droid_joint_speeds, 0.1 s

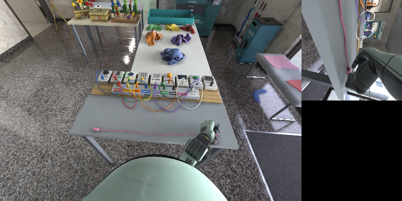R joints 35 -12 134 -6 -58 -58, 442 -316 16, 10 -80 -58, 99 8 6, 9, tips 23 36 129, 23 77 130, 8 52 89, -14 48 80. Torso joints 503. Base. Camera 106 8 678, 63 7 -77, 11 -99 0

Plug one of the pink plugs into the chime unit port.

[0.01, -0.03, -0.07, 0.00, 0.11, 0.00, 0.92, 0.000, 0.000, 0.000, 0.000, 0.000, 0.000, 0.000, 0.000, 0.000, 0.000, 0.000, 0.000, 0.000, 0.000, 0.000, 0.00]
